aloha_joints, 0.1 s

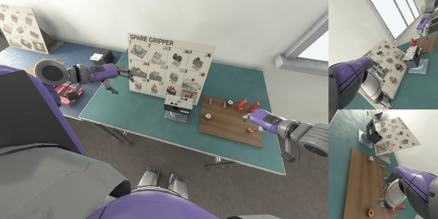R joints 98 86 -126 120 38 -17 9, 366 -310 928, 27 -16 -95, 63 78 5, 17, tips 15 25 124, 16 69 125, 6 44 74, -10 40 66. L joints -12 47 25 126 83 -58 -33, 355 274 1027, 26 -23 -94, -71 61 -35, 74, tips 15 -2 125, 21 -91 126, 4 -92 125, -13 -92 122. Torso joints 524. Base. Head 15 61. Camera 85 17 1402, 47 13 -87, 26 -97 0
[-0.214, 0.822, 0.434, 2.201, 1.453, -1.005, -0.568, 0.77, 0.015, -0.002, 0.125, 0.021, -0.091, 0.126, 0.004, -0.092, 0.125, -0.013, -0.092, 0.122, 1.709, 1.500, -2.199, 2.099, 0.671, -0.290, 0.161, 0.17, 0.015, 0.025, 0.124, 0.016, 0.069, 0.125, 0.006, 0.044, 0.074, -0.010, 0.040, 0.066, 0.524, 0.000, 0.000, 0.000, 0.262, 1.065]

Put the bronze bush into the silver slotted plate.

[-0.214, 0.823, 0.434, 2.202, 1.452, -1.005, -0.567, 0.77, 0.015, -0.002, 0.125, 0.021, -0.092, 0.126, 0.004, -0.092, 0.125, -0.013, -0.092, 0.122, 1.806, 1.515, -2.290, 2.004, 1.196, -0.243, -0.427, 0.21, 0.015, 0.022, 0.124, 0.015, 0.071, 0.125, 0.006, 0.044, 0.074, -0.010, 0.040, 0.066, 0.524, 0.000, 0.000, 0.000, 0.261, 1.065]
